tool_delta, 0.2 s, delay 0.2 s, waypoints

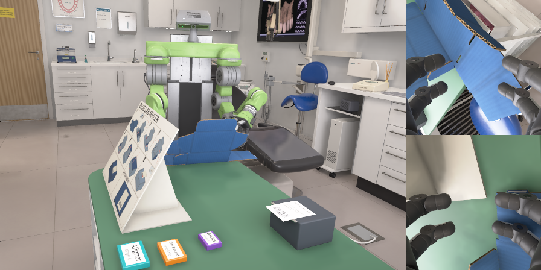R -166 453 1177, 5 87 -49, -9 49 87, 44, tips 18 -30 131, 18 30 131, -18 29 131, -18 -30 131. L 150 412 1397, -47 70 -54, 40 71 59, 62, tips 18 39 140, 18 -39 140, -18 -40 140, -18 39 140. Base. Camera 1216, 1 27 96, 100 -3 0

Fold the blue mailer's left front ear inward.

R500505508501500500505t500500500i500505501m500503501r500500500 L508480525499500498499t500500500i500500500m500500500r500500500 B499501500
